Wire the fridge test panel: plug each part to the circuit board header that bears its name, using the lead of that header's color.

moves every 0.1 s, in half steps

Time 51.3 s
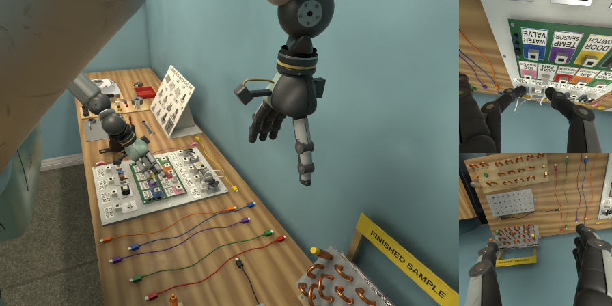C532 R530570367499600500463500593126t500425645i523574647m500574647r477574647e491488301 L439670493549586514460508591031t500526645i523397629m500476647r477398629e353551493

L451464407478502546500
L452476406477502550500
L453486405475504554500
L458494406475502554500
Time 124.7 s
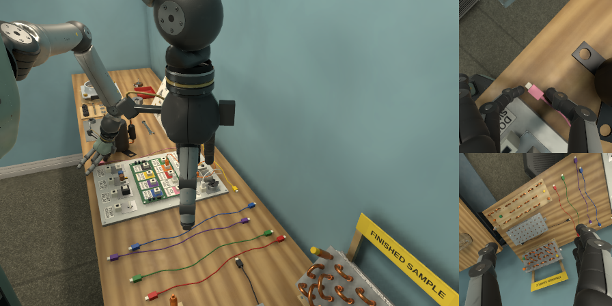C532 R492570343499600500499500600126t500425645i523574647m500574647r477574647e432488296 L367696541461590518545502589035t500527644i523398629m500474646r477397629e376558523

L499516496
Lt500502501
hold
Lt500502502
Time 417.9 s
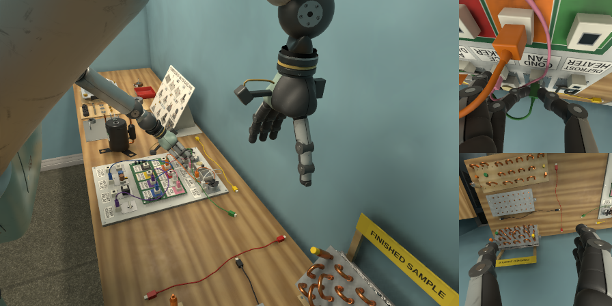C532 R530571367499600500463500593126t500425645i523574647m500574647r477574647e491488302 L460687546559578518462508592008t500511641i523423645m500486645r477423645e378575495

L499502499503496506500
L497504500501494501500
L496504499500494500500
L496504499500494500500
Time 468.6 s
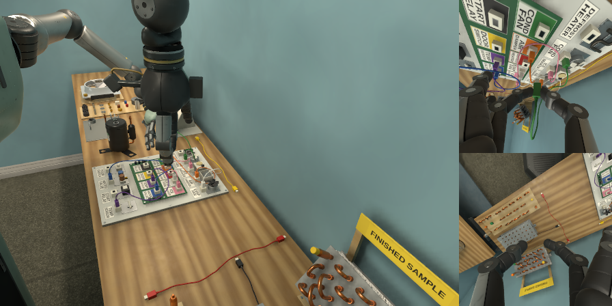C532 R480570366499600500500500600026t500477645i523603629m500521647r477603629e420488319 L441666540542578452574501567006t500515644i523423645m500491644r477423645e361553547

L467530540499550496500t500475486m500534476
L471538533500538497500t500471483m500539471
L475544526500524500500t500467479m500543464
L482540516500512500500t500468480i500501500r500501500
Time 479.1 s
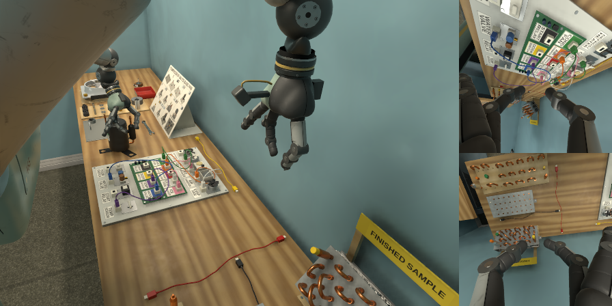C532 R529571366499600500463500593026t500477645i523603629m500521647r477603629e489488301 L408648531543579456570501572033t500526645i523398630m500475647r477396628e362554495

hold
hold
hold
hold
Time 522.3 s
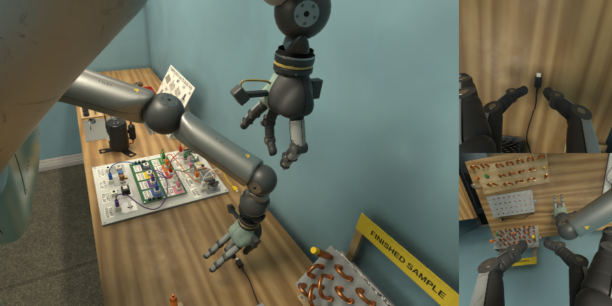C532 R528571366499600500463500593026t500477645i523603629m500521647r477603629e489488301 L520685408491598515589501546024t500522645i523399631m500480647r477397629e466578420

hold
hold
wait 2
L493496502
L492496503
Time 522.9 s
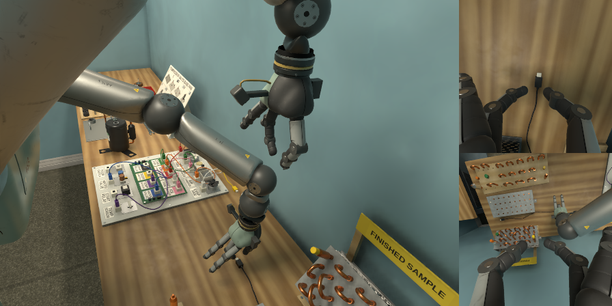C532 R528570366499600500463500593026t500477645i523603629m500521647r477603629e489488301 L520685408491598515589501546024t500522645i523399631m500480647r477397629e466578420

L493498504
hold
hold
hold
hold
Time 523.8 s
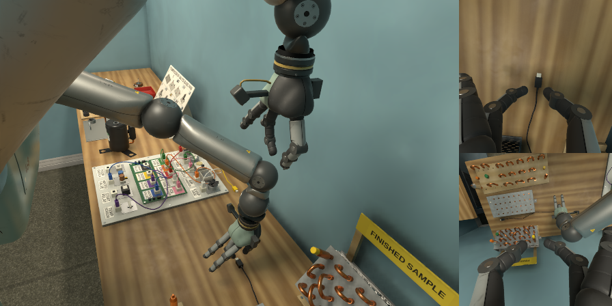C532 R528570366499600500463500593026t500477645i523603629m500521647r477603629e489488301 L520685408491598515589501546025t500522645i523399631m500480647r477397629e465582421

L496498501e491518494
L499496501e487522496
Le489520495
L497498503501500499500e493516496
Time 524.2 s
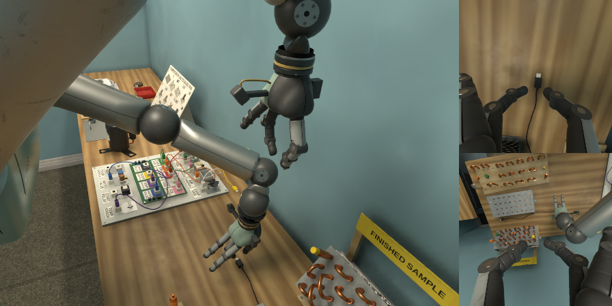C532 R528570366499600500463500593026t500477645i523603629m500521647r477603629e489488301 L519685408491598515589501545025t500522645i523399631m500480647r477397629e463586421

Le491518497
Le490518499
L496498501499500499500e490518499
L499496501e487522502
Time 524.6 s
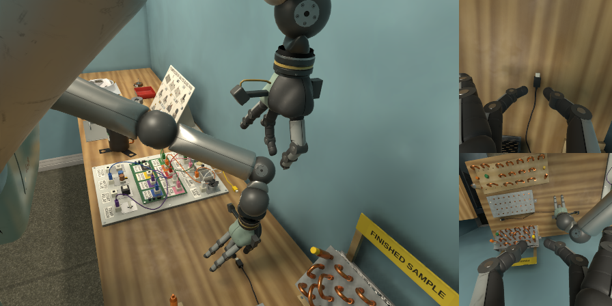C532 R528570366499600500463500593026t500477645i523603629m500521647r477603629e489488301 L520685408491598515589501545025t500522645i523399631m500480647r477397629e461590422

Le489522497
Le490520496
L497498500e487522496
Le484526496
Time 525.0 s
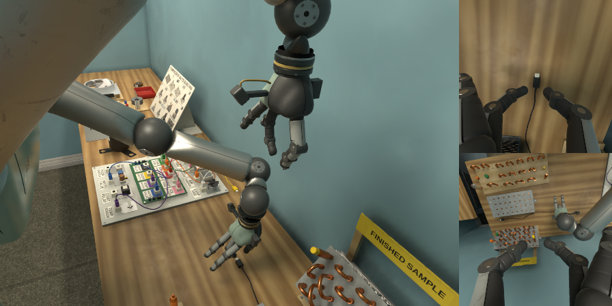C532 R528570366499600500463500593026t500477645i523603629m500521647r477603629e489488301 L520685408491599515589501545025t500522645i523399631m500480647r477397629e458596422

Le483526495
L497506503501500499500
L500520506e494510497
L502532507e499504496
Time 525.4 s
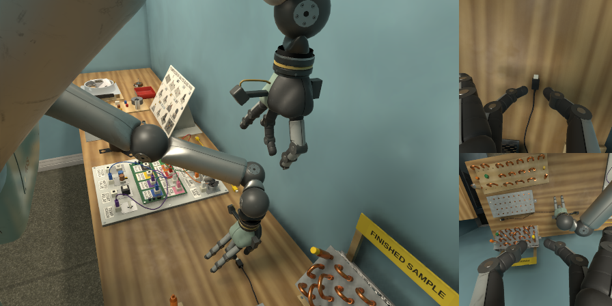C532 R528571366499600500463500593026t500477645i523603629m500521647r477603629e489488301 L520688409491598515589501545025t500522645i523399631m500480647r477397629e455600421

L501538504e503498491
L503536503e505496489
L500528500e503498489
L497520500e503498489
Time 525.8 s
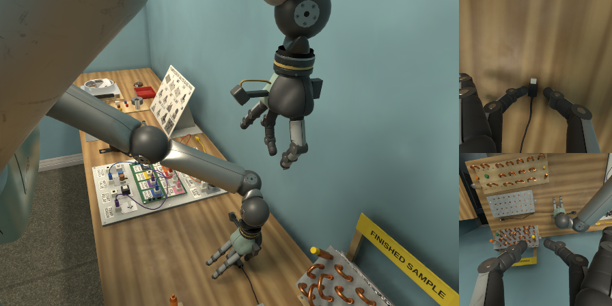C532 R528571366499600500463500593026t500477645i523603629m500521647r477603629e489488301 L521695409491598515589501545025t500522645i523399631m500480647r477397629e455600419

L497516500e503496491
L497510500e504498493
L494506500
hold
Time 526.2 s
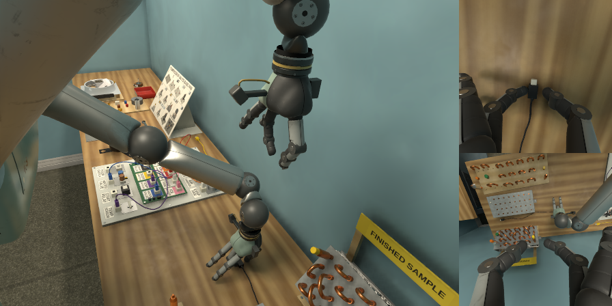C532 R528570366499600500463500593026t500477645i523603629m500521647r477603629e489488301 L521697410492598515589500545023t500521645i523399631m500480646r477397629e455600419

L494506500
hold
Lt500498500i500498498m500503500
L493502499t500496500m500505500
hold
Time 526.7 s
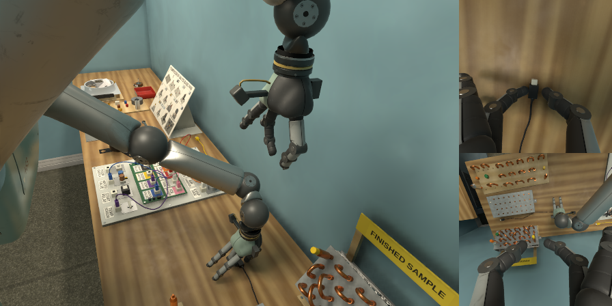C532 R528571366499600500463500593026t500477645i523603629m500521647r477603629e489488301 L521697410492598515589500545020t500519644i523399631m500481646r477397629e455600419

Li500498498m500505500
L493502499499500501500t500496500m500505500
hold
Lt500496500m500505500
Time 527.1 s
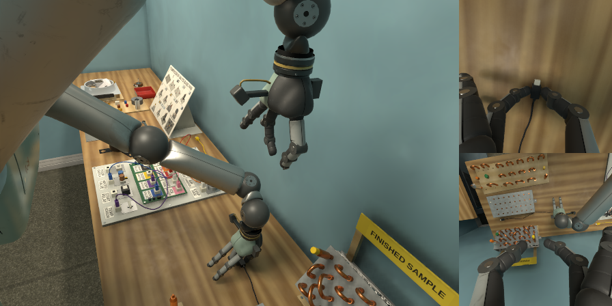C532 R528570366499600500463500593026t500477645i523603629m500521647r477603629e489488301 L521697410492598515589501545014t500517645i523400631m500485647r477397629e455600419

Lt500499500i500498498m500503499r500500501
L493498499499506501500t500494498i500500499m500510496r500502502
L497494500499516501500t500489495i500503502m500517492r500506505
L501492501500528500500t500488495i500505504m500518492r500506505
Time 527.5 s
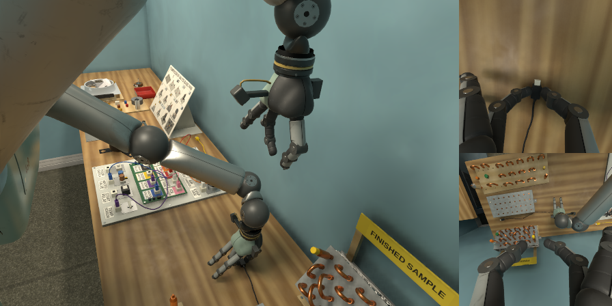C532 R528571366499600500463500593026t500477645i523603629m500521647r477603629e489488301 L522696410492599515593501538011t500516644i523405635m500488646r477401632e456600419

L506490503501536499500t500489496i500505504m500515494r500506505
L506494503500540500500t500494498i500504503m500509497r500506505
L506496503500542500500t500495499m500507498r500507505
L507496504500542500500m500508497r500507505
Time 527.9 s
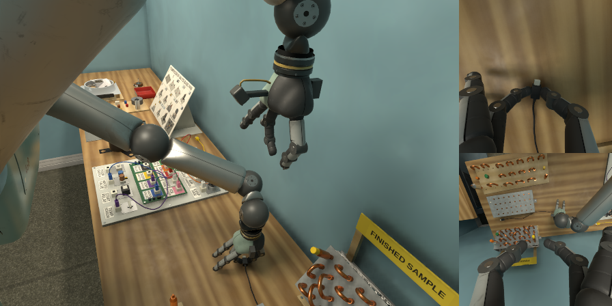C532 R528570366499600500463500593026t500477645i523603629m500521647r477603629e489488301 L524696410497598517600501508011t500516645i523409639m500487646r477408637e456599420

L509496503500540500500r500507504
L507498504501540499500r500507504
L507498504501542499500
L507496504500542500500t500495498r500506503
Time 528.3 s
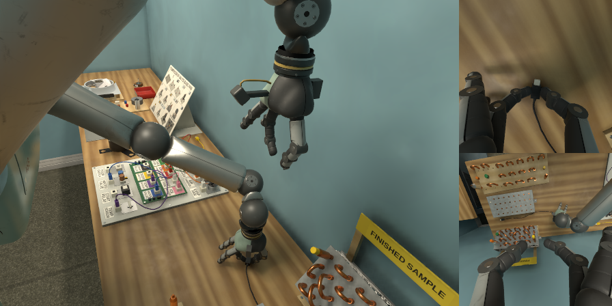C532 R528570366499600500463500593026t500477645i523603629m500521647r477603629e489488301 L527696411502598518597502478011t500516645i523409639m500487646r477415642e456599422

L509496503499540499500
L507498504499540499500
L507498504500540500500
L509496503501540499500
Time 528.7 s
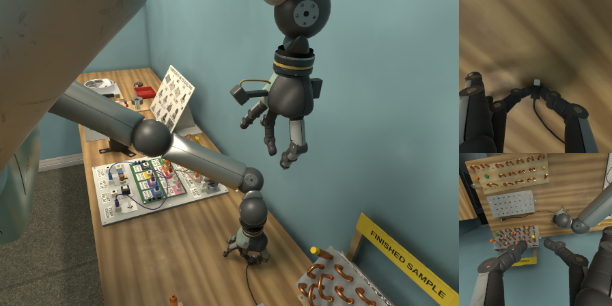C532 R528570366499600500463500593026t500477645i523603629m500521647r477603629e489488301 L530696412507598516586502450011t500516645i523409639m500487646r477419643e456598424

L509496503500542497500
L507498504499542499500
L507498504500540500500
L509496503500540500500
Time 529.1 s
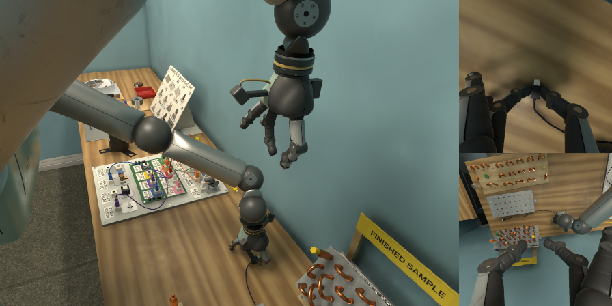C532 R528570366499600500463500593026t500477645i523603629m500521647r477603629e489488301 L532696412512598513567501425011t500516645i523409639m500487646r477419643e457597426

L509496503501540499500
L507498504501540499500
L507496504499542499500
L509496506499542499500
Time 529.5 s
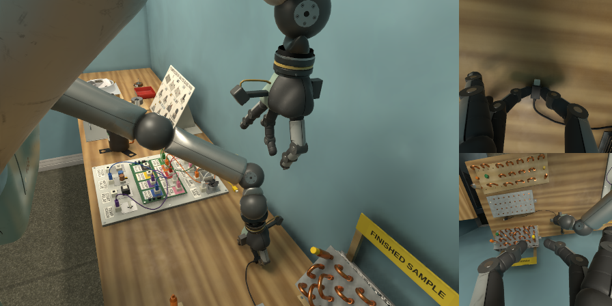C532 R528570366499600500463500593026t500477645i523603629m500521647r477603629e489488301 L535695413516598508540501409011t500516645i523409639m500487646r477419643e457595428

L507498504500540500500e515478484
L506498503500540500500e521472478
L509496503501540499500
L509498503500542500500
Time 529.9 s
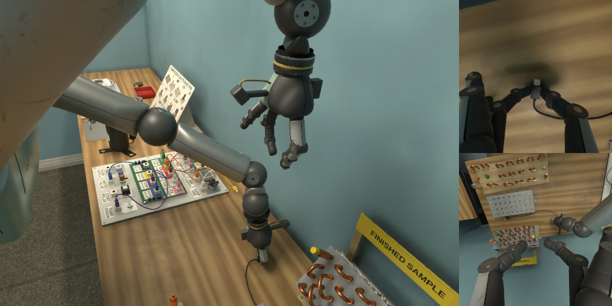C532 R528570366499600500463500593026t500477645i523603629m500521647r477603629e489488301 L538696414517598503511502401011t500516645i523409639m500487646r477419643e460590426

L506500503500542500500
L503500503500536500500
L499506504500526500500
L499504501500516500500
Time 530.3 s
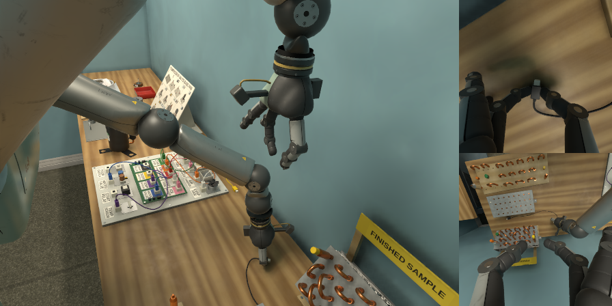C532 R528570366499600500463500593026t500477645i523603629m500521647r477603629e489488301 L540696414517598499488501401011t500516644i523409639m500487646r477419643e463587418

L493504502500508500500t500494498m500509497r500501501e500506477
Lt500493497i500501501m500510496r500502501e499504499
Lt500492497m500513495
Lt500490496m500514494r500502501
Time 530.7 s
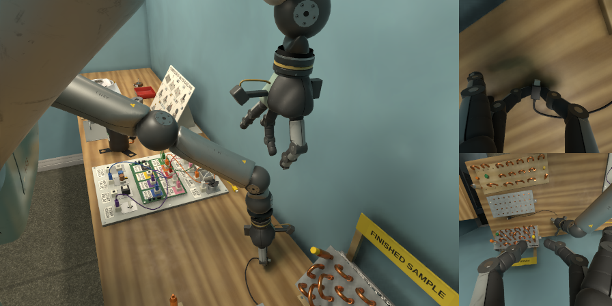C532 R528570366499600500463500593026t500477645i523603629m500521647r477603629e489488301 L541696414517598498484501401011t500516644i523411640m500487646r477420644e463587416

Lt500489496m500516493r500502501
Lt500488495m500518492
Lt500494498m500509497r500501500
Lt500501500i500499500m500500501r500499500
Lm500499500
Lt500501500m500499500
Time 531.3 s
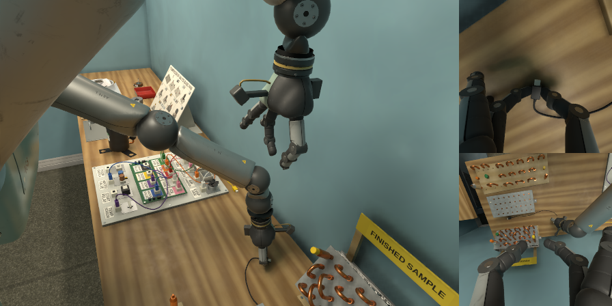C532 R528570366499600500463500593026t500477645i523603629m500521647r477603629e489488301 L541696414517598499484501401012t500517644i523412641m500487646r477419644e463587416

Lt500501500m500498500r500501500
Lt500502500i500501501m500498500r500500499
Lt500506500i500501501m500494500r500499499
Lt500510501i500493495m500489501r500488493
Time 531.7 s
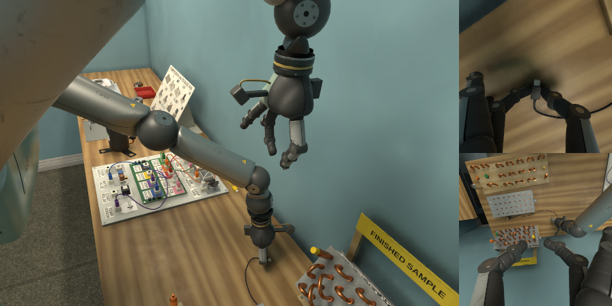C532 R528570366499600500463500593026t500477645i523603629m500521647r477603629e489488301 L541696414517598499484501401015t500518643i523412640m500485646r477419644e463587416

Lt500512501i500489492m500487501r500483490
L490502499t500512502i500491493m500488501r500484489
Lt500511502i500495496m500490501r500489492
Li500496497m500492501r500493495
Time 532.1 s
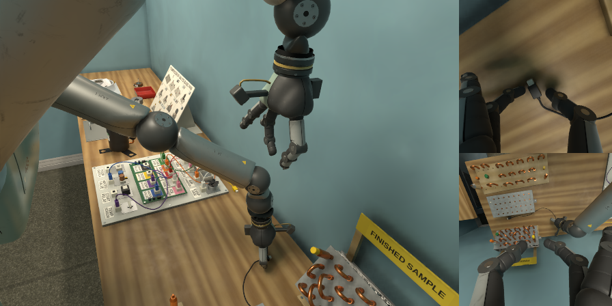C532 R528570366499600500463500593026t500477645i523603629m500521647r477603629e489488301 L541696415517598499484501401035t500527644i523404635m500474646r477402633e463588414

Lt500503501i500493494m500498501r500495496
Lt500495499i500495495m500509498r500500499
L484504499501496499500t500489498i500500499m500517496r500504503
L486490497501492493500t500487496i500505504m500520494r500506505
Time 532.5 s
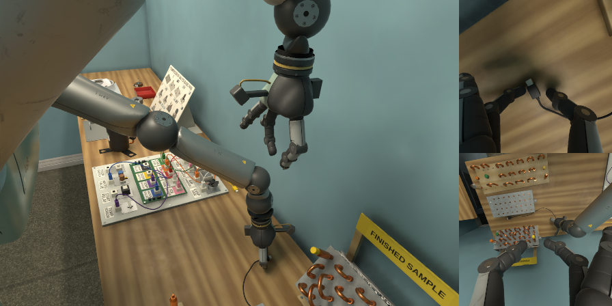C532 R528570366499600500463500593026t500477645i523603629m500521647r477603629e489488301 L541696414518598499485501401028t500525644i523402633m500480645r477400631e463587417

L489474503503488489500t500488497i500506504m500515495r500506505
L493468502505480480500t500505502i500492493m500490504r500496497
L490476496508470472500m500485505e480496572
L490482493509464465500m500486505
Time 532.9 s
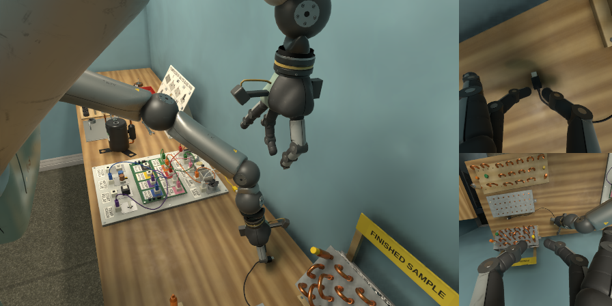C532 R528571367499600500463500593026t500477645i523603629m500521647r477603629e489488301 L540693415528596505497506400016t500519643i523406636m500486644r477401633e459585439

L491486492511464463500i500493494
L490490493509464465500
L491494494509464465500
L493496496511464463500i500499499
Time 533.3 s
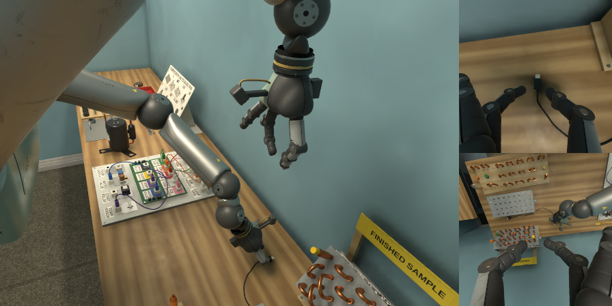C532 R528570366499600500463500593026t500477645i523603629m500521647r477603629e489488301 L539690413549584522525510404031t500525645i523398629m500476647r477398630e455589444

L494494494511464463500
L496494496509468470500e491536469
L494498497508476477500
L496498499505486486500
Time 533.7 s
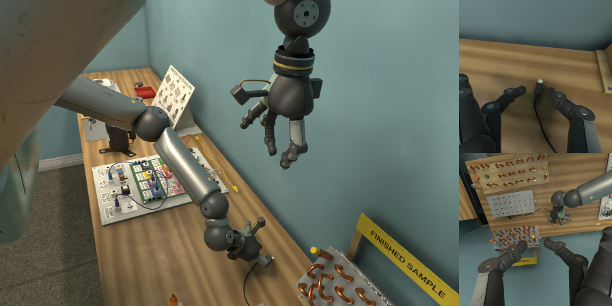C532 R528570366499600500463500593026t500477645i523603629m500521647r477603629e489488301 L538689413560568542551507415031t500526645i523397629m500476647r477398630e453596438

L499498499503492491500
L497500500501496496500
L497498500500498497500
hold
